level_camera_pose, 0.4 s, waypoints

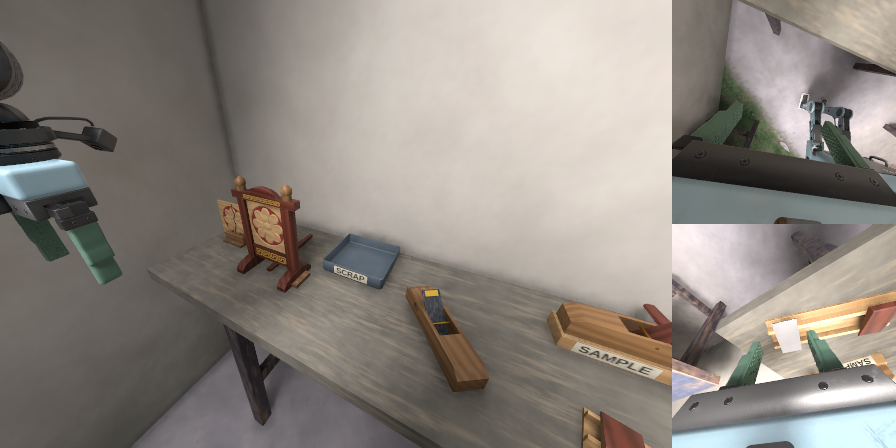R 502 383 -3, 25 93 25, -70 0 72, 62. L -322 166 229, 0 100 0, 93 0 -37, 110. Base. Camera 463, 0 45 89, 100 0 0
R626596249525593525430500572062 L420542307500600500593500463110 B500500500

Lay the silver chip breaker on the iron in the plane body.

R626598250525593525430500572062
